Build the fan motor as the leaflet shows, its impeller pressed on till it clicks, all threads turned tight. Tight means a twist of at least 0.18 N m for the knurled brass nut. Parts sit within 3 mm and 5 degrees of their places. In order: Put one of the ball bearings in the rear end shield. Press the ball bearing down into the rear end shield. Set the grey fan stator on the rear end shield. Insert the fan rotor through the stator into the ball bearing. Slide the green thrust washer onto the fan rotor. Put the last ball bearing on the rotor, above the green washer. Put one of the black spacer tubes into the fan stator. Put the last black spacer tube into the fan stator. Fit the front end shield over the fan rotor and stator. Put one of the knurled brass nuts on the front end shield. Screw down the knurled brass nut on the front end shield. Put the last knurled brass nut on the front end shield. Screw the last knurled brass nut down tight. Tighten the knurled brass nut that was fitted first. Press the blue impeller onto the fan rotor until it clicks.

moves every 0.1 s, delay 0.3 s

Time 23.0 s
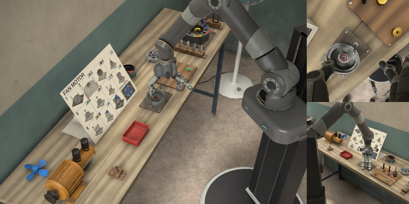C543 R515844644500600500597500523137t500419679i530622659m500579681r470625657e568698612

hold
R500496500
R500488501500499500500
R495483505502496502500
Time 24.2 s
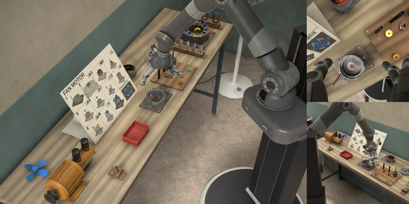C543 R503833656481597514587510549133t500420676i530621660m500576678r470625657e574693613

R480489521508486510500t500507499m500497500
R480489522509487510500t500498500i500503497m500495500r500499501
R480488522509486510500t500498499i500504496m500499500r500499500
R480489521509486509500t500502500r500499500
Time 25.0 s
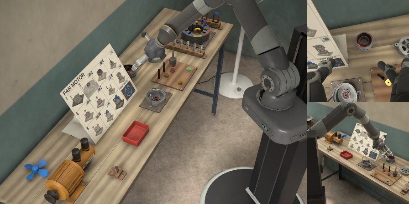C543 R485822675448582522554512583113t500429676i530621661m500565678r470624657e586698627

R480489522509486510500
R480489522508486510500r500501500
R480490522508486510500e533556536
R483500520507488509500
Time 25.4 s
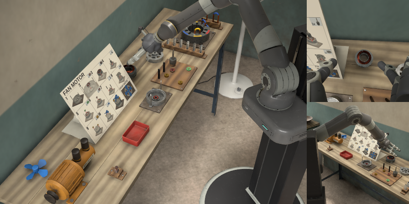C543 R475817685432571519534507594111t500431676i530623658m500566678r470624657e596710641

R488519516505492507500
R493536509503495505500
R497547502
R500545499
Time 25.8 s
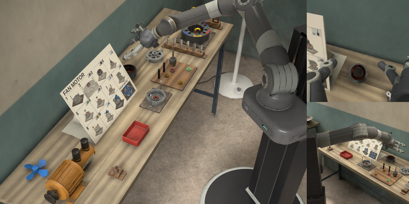C543 R468817694422561514517499599112t500431676i530623658m500566678r470625657e606734653

R500534498
R500520499
hold
hold
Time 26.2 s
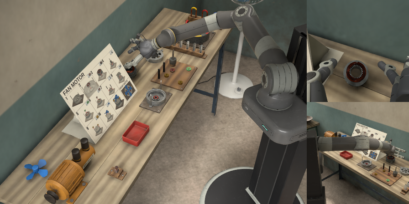C543 R467834694420559512514499599111t500431676i530623658m500566678r470625657e606748656

hold
hold
hold
R500506499
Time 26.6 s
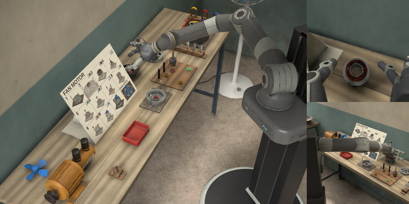C543 R467837694420559513515499599111t500431676i530623658m500566678r470625657e605751656

R500513499
R500520500
R500523500
R501521500
R500516499
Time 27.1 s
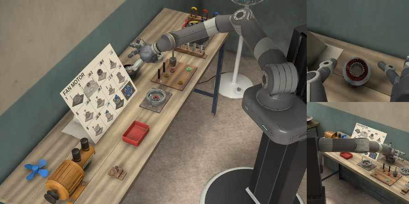C543 R467841694420559513515499599111t500431676i530623658m500566678r470625657e604755656

R500512500
R500509500
R500505500
R500501500
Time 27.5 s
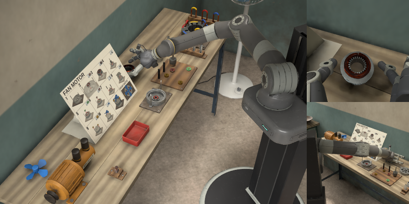C543 R467849694420559513515499599111t500431676i530623658m500566678r470625657e604762656

hold
hold
Rt500504500m500496500
Rt500505500m500495500
hold
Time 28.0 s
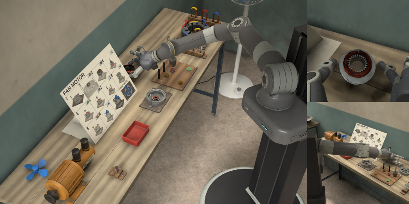C543 R467851694420559513515499599111t500431676i530623658m500566678r470625657e603763656

Rm500495500
Rt500502500m500495500
Rt500502500m500495500
Rt500503500m500495500
Rt500504500m500495500
